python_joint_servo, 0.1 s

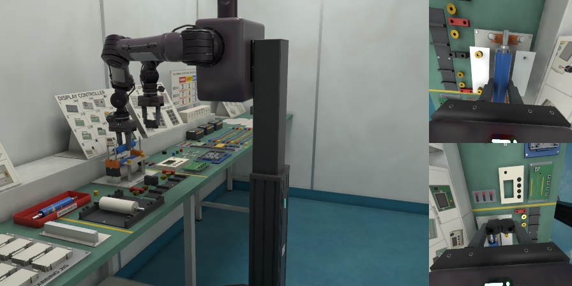R joints 103 38 -115 98 -71 8 59, 496 -184 229, 0 0 -100, -100 0 0, 57. L joints 90 0 -118 64 -61 14 67, 535 -21 142, 0 -6 -100, 100 -1 0, 29. Torso joints 851. Base. Camera -420 1302 525, 37 -90 -22, -93 -38 -1
right.servo_j([1.805, 0.659, -2.015, 1.708, -1.247, 0.142, 1.032])
right.gripper.move(0.057)
left.servo_j([1.575, -0.003, -2.067, 1.113, -1.065, 0.237, 1.171])
left.gripper.move(0.029)
torso.move(0.851)
base.move(0.000, 0.000, 0.000)

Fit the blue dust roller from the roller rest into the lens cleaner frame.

right.servo_j([1.805, 0.660, -2.014, 1.710, -1.247, 0.141, 1.034])
right.gripper.move(0.047)
left.servo_j([1.531, -0.009, -2.081, 1.085, -1.033, 0.213, 1.158])
left.gripper.move(0.023)
